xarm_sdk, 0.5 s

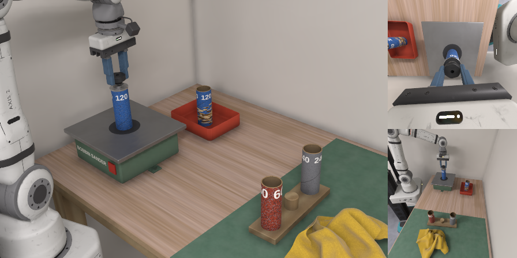R 443 0 235, 0 0 -100, -98 22 0, 37. Camera -553 -755 773, 76 42 -50, 45 -89 -6
arm.set_servo_cartesian([442.9, -0.4, 234.6, 179.9, 0.0, -102.7])
arm.set_gripper_position(285)

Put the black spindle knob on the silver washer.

arm.set_servo_cartesian([443.3, -0.5, 233.4, 179.7, -0.5, -160.9])
arm.set_gripper_position(209)
